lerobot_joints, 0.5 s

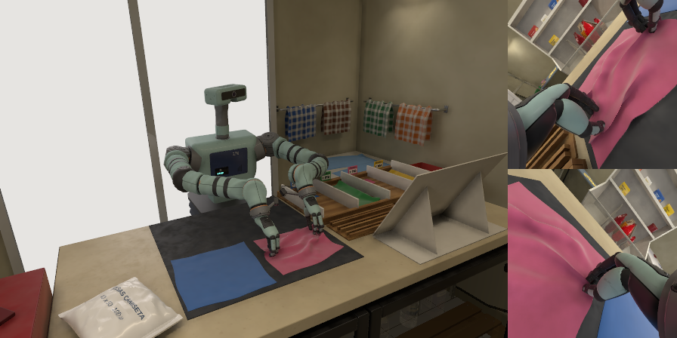R joints 92 32 -74 54 83 -75 72, 702 -104 7, 2 -1 -100, 100 -6 2, 0, tips 13 35 103, 17 47 104, 3 47 104. L joints 79 37 -55 79 72 -88 78, 648 89 8, 7 -1 -100, -100 6 -7, 20, tips 13 -24 104, 17 -55 106, 3 -58 105. Torso joints 263. Base. Camera 1540 -539 589, -86 40 -31, 43 90 -5
{"right_j1.pos": 92.2, "right_j2.pos": 31.9, "right_j3.pos": -73.5, "right_j4.pos": 54.5, "right_j5.pos": 83.0, "right_j6.pos": -74.9, "right_j7.pos": 72.4, "right_grip.pos": 0, "right_thumb_x.pos": 12.9, "right_thumb_y.pos": 34.8, "right_thumb_z.pos": 102.9, "right_index_x.pos": 17.0, "right_index_y.pos": 46.7, "right_index_z.pos": 103.9, "right_middle_x.pos": 2.9, "right_middle_y.pos": 47.4, "right_middle_z.pos": 104.2, "left_j1.pos": 79.1, "left_j2.pos": 36.9, "left_j3.pos": -55.5, "left_j4.pos": 78.9, "left_j5.pos": 71.8, "left_j6.pos": -87.7, "left_j7.pos": 78.4, "left_grip.pos": 25, "left_thumb_x.pos": 12.7, "left_thumb_y.pos": -23.9, "left_thumb_z.pos": 103.8, "left_index_x.pos": 17.2, "left_index_y.pos": -55.3, "left_index_z.pos": 105.7, "left_middle_x.pos": 3.2, "left_middle_y.pos": -58.3, "left_middle_z.pos": 105.3, "t1.pos": 263.0, "forward.pos": 0.0, "left.pos": 0.0, "turn_left.pos": 0.0}

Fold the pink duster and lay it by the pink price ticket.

{"right_j1.pos": 92.2, "right_j2.pos": 31.9, "right_j3.pos": -73.5, "right_j4.pos": 54.4, "right_j5.pos": 83.0, "right_j6.pos": -74.9, "right_j7.pos": 72.3, "right_grip.pos": 0, "right_thumb_x.pos": 14.9, "right_thumb_y.pos": 48.2, "right_thumb_z.pos": 97.3, "right_index_x.pos": 16.6, "right_index_y.pos": 38.3, "right_index_z.pos": 100.7, "right_middle_x.pos": 3.3, "right_middle_y.pos": 43.8, "right_middle_z.pos": 102.7, "left_j1.pos": 81.9, "left_j2.pos": 36.2, "left_j3.pos": -54.6, "left_j4.pos": 75.6, "left_j5.pos": 77.0, "left_j6.pos": -91.0, "left_j7.pos": 76.6, "left_grip.pos": 23, "left_thumb_x.pos": 12.6, "left_thumb_y.pos": -22.7, "left_thumb_z.pos": 104.6, "left_index_x.pos": 17.9, "left_index_y.pos": -51.9, "left_index_z.pos": 105.7, "left_middle_x.pos": 3.2, "left_middle_y.pos": -54.0, "left_middle_z.pos": 105.3, "t1.pos": 263.0, "forward.pos": 0.0, "left.pos": -0.1, "turn_left.pos": 0.0}
